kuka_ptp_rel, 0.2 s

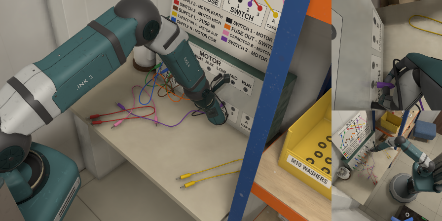R joints 31 66 85 -1 129, 651 -331 873, 87 3 -50, -43 -46 -78, 0, tips 15 35 107, 19 55 109, 6 45 63. Torso joints 759. Base. Camera -258 -393 1717, 69 19 -70, 27 -96 1

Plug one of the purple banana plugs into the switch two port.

PTP_REL {A1 -0.14, A2 0.45, A3 -1.32, A4 0.88, A5 0.11}
GRIP(0.4)
